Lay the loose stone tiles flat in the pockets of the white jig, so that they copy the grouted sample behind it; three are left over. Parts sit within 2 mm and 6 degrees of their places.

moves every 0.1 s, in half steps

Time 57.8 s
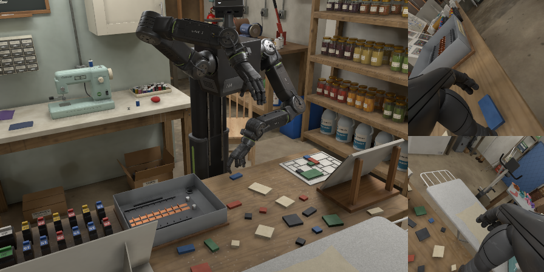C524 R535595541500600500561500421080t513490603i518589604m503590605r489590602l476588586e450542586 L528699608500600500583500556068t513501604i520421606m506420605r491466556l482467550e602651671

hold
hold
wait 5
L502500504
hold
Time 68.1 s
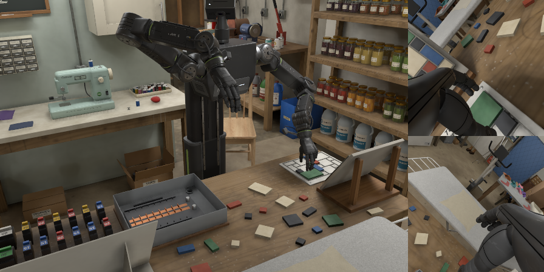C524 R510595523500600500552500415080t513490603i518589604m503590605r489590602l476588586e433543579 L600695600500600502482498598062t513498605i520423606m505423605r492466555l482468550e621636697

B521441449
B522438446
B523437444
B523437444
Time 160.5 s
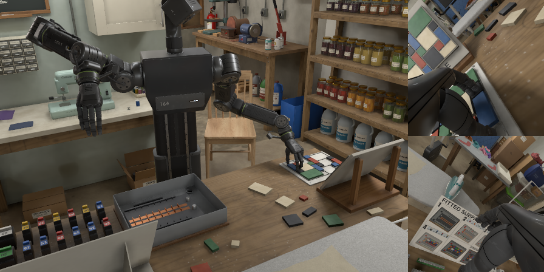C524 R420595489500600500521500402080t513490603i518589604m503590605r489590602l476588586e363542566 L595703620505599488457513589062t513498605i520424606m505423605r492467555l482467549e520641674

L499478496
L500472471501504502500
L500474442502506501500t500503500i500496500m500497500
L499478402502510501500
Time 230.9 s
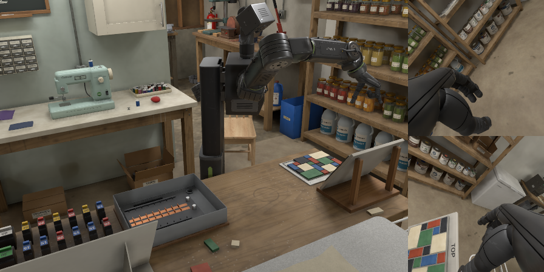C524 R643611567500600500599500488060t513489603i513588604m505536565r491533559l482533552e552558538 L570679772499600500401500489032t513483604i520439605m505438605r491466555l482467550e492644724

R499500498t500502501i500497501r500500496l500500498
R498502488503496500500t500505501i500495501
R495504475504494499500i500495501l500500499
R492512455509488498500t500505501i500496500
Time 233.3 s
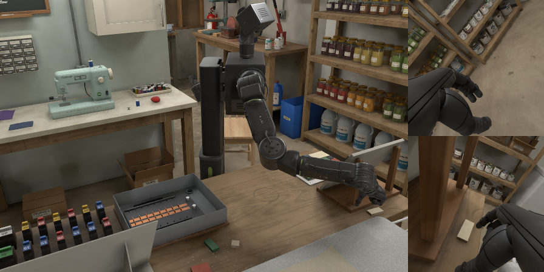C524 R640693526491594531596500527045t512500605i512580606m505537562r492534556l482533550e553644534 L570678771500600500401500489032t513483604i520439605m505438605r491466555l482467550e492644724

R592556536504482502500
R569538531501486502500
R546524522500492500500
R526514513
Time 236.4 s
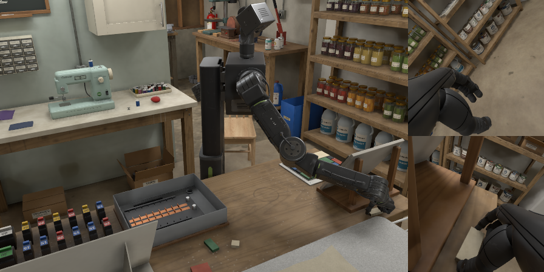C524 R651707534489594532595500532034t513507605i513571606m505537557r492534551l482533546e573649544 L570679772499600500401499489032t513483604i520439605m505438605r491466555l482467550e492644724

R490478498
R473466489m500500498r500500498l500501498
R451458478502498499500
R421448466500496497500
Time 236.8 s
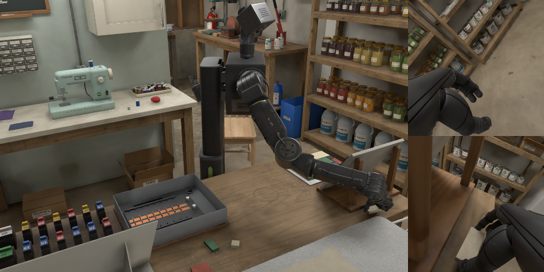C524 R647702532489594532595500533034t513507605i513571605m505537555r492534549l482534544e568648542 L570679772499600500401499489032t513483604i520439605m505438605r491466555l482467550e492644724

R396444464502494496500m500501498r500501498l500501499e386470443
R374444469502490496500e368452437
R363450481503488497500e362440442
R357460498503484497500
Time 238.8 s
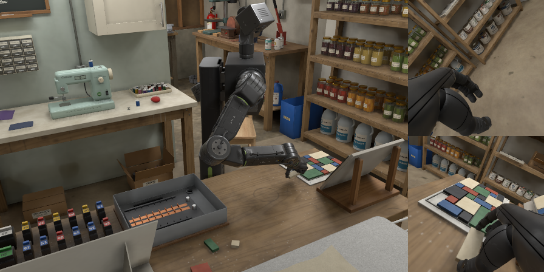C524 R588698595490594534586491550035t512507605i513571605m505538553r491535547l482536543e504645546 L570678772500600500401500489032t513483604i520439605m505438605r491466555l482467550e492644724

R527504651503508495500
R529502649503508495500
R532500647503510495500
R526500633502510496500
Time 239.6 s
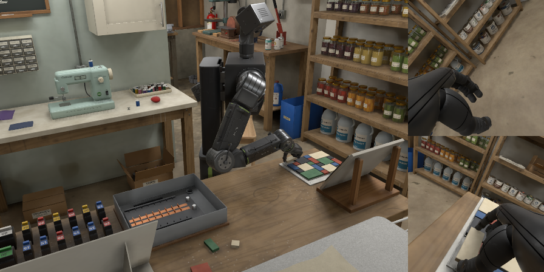C524 R593700631496593535589488544035t512507605i513571605m505538553r491535547l482536543e509669572 L570679772500600500401500489032t513483604i520439605m505438605r491466555l482467550e492644724

hold
hold
R501500502
hold
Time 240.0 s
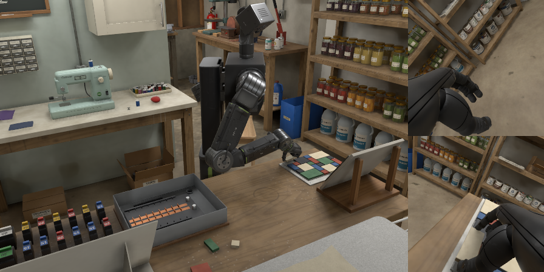C524 R593700632496593536589487543035t512507605i513571605m505538553r491535547l482536543e508669575 L570679772500600500401500489032t513483604i520439605m505438605r491466555l482467550e492644724

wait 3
R502502499
hold
hold
R502502499
hold
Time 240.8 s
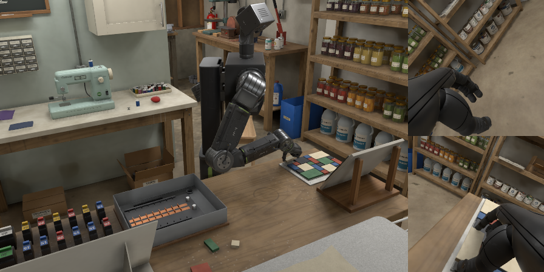C524 R593700632496593536589487543035t512507605i513571605m505538553r491535547l482536543e508669575 L570679772500600500401500489032t513483604i520439605m505438605r491466555l482467550e492644724

hold
hold
R499502493500502500500
R497506490
R497508490
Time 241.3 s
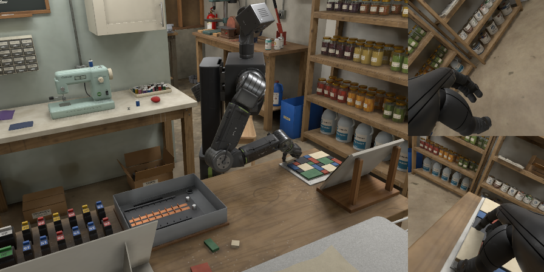C524 R593701632496593536589487543035t512507605i513571605m505538553r491535547l482536543e508669575 L570679772500600500401500489032t513483604i520439605m505438605r491466555l482467550e492644724

R499510493500502500500
R502514496
R502516499
hold
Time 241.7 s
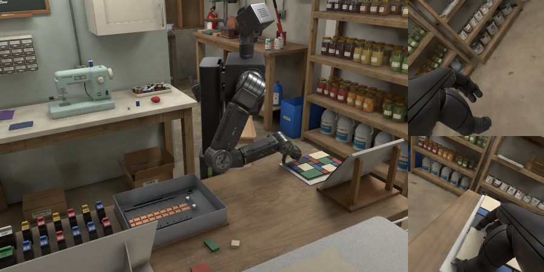C524 R593703631496593536590487542035t512507605i513571605m505538553r491535547l482536543e507669574 L570679772500600500401500489032t513483604i520439605m505438605r491466555l482467550e492644724

R502508499t501510499i501490499r500501500
R502504499t500503500i500497500
Rt500499500i500501500r500499500
Rt500499500i500501500r500499500
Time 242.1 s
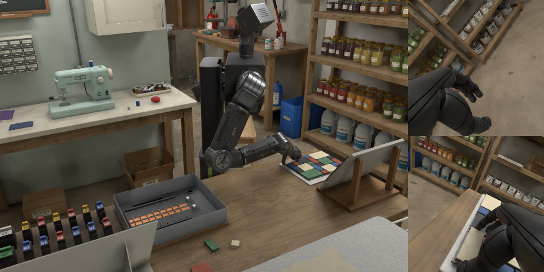C524 R593703631496593536590487542037t512505605i513573605m505538553r491535547l482536543e507669574 L570679772500600500401500489032t513483604i520439605m505438605r491466555l482467550e492644724

Rt500498500i500502500
Rt500498500i500502500
Rt500498500i500503500m500500501r500500501l500500501
Rm500499504l500499503
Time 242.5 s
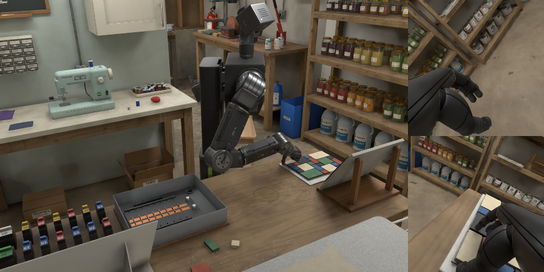C524 R593703631496593536590487542040t512503605i513575605m505538554r491535547l481536543e507669574 L570679772500600500401500489032t513483604i520439605m505438605r491466555l482467550e492644724

Rt500499500m500499506r500499505l501498504
Ri500501500m500499506r500499504l500499503
Rt500499500m500500505r500499506l501499504
Rr500500504
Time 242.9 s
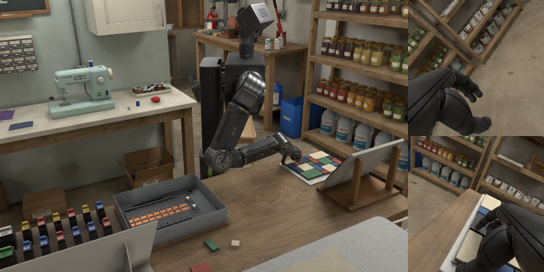C524 R593703631496593536590487542042t512502605i513576605m505537561r492533553l482534548e507669574 L570679772500600500401500489032t513483604i520439605m505438605r491466555l482467550e492644724

Rm500500502l501499502
hold
Rr500500501l500500501
Rl500500501
R500490500
R499480498500498500500
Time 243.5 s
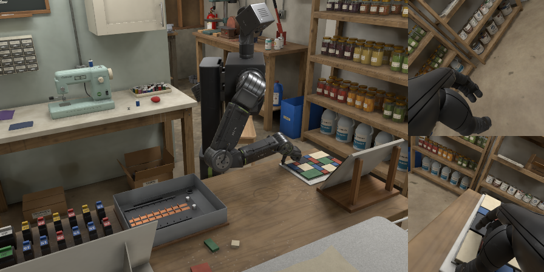C524 R593703631496593536590487542042t512502605i513576605m505536562r492534555l482533550e507669574 L570679772500600500401500489032t513483604i520439605m505438605r491466555l482467550e492644724

R496476493497492500500
R495478484494484499500t500497500i500504500
R493478472492474499500t500496500
R494476464487466497500
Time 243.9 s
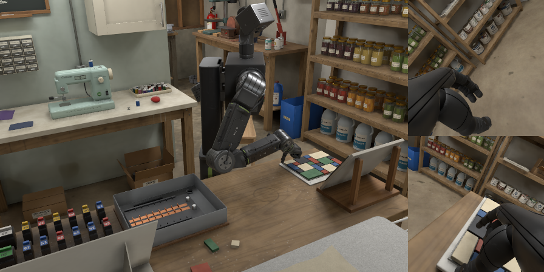C524 R592699629494594533586488550047t512499605i513580605m505536562r492534556l482533550e509668570 L570679772500600500401500489032t513483604i520439605m505438605r491466555l482467550e492644724

R500470459485460497500
R511464460486456496500
R522460464486456496500
R533460471486456496500
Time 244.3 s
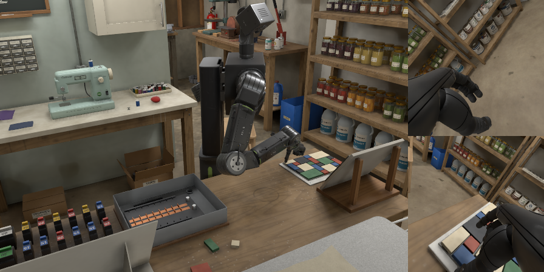C524 R593694622490597523571491569048t512498605i513580605m505536562r492534556l482533550e519665557 L570679772500600500401500489032t513483604i520439605m505438605r491466555l482467550e492644724

R539460476485456494500e602486445
R543462480486456493500e611478446
R545464486487454490500e612470447
R547464488488454489500e611466453
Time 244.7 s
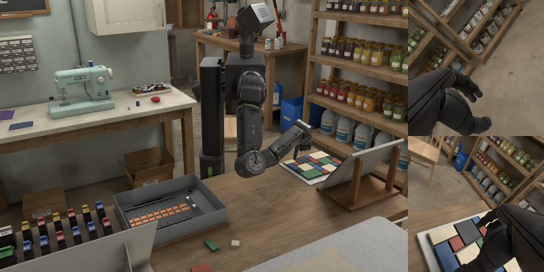C524 R600688619490599513552494585048t512498605i513580605m505536562r492534556l482533550e535662549 L570679772500600500401500489032t513483604i520439605m505438605r491466555l482467550e492644724

R548466492488454489500e608464461
R547468495488456489500e602462471
R547470495490456488500e596462478
R546472496490456488500e590462483
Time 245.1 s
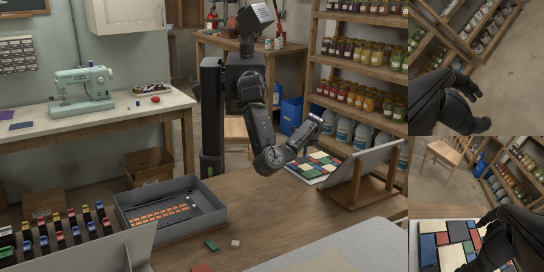C524 R607683618494600505530497595048t512498605i513580605m505536562r492534556l482533550e552657543 L570679772499600500401500489032t513483604i520439605m505438605r491466555l482467550e492644724

R542476497493460488500e578462488
R536480499494466489500e566462490
R526484500496474493500e549468491
R517490499498482494500e535474492
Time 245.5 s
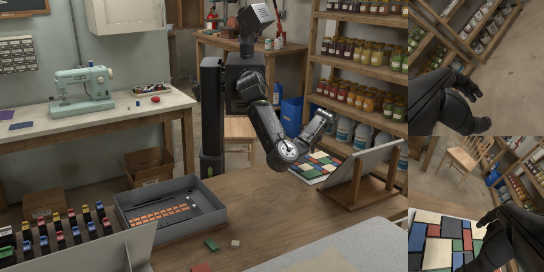C524 R613680618499600501512500599048t512498605i513580605m505536562r492534556l482533550e563651542 L570679772499600500401499489032t513483604i520439605m505438605r491466555l482467550e492644724

hold
hold
R500498500500498500500
hold
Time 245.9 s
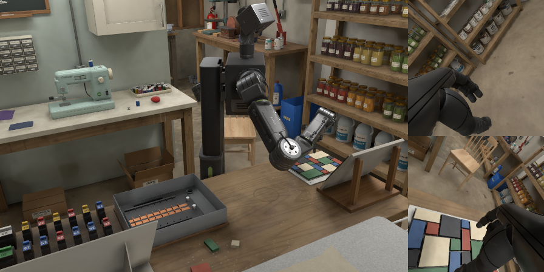C524 R614680618500600500508500600048t512498605i513580605m505536562r492534556l482533550e565649541 L570679772500600500401500489032t513483604i520439605m505438605r491466555l482467550e492644724

hold
hold
hold
hold
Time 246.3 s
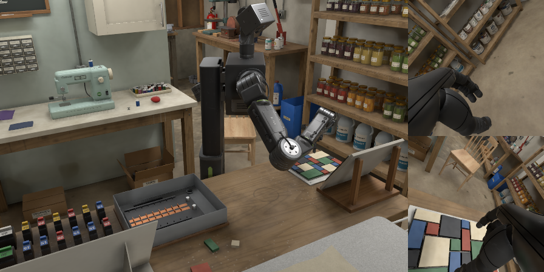C524 R614680618500600500508500600048t512498605i513580605m505536562r492534556l482533550e566649541 L570679772499600500401499489032t513483604i520439605m505438605r491466555l482467550e492644724

R498498501
hold
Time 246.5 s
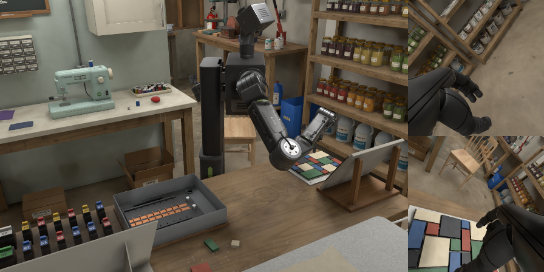C524 R614680618500600500508500600048t512498605i513580605m505536562r492534556l482533550e566649541 L570679772499600500401499489032t513483604i520439605m505438605r491466555l482467550e492644724

hold
hold
hold
hold
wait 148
done
